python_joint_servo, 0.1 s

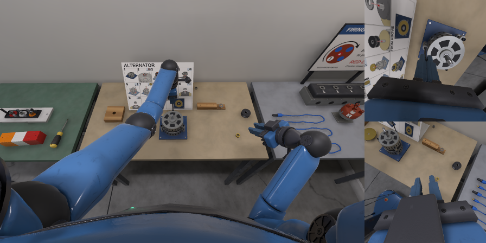R joints 29 -3 136 40 -103 -54, 457 -264 306, 60 38 -70, 65 -74 16, 20. L joints -10 47 47 0 -93 111, 680 105 178, 0 0 -100, -98 -18 0, 4. Torso joints 826. Base. Camera 100 5 888, 53 4 -84, 8 -100 0
right.servo_j([0.502, -0.054, 2.367, 0.693, -1.793, -0.951])
right.gripper.move(0.020)
left.servo_j([-0.182, 0.817, 0.816, 0.001, -1.631, 1.935])
left.gripper.move(0.004)
torso.move(0.826)
base.move(0.000, 0.000, 0.000)

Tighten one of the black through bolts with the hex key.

left.servo_j([-0.183, 0.815, 0.815, 0.000, -1.629, 2.364])
left.gripper.move(0.000)
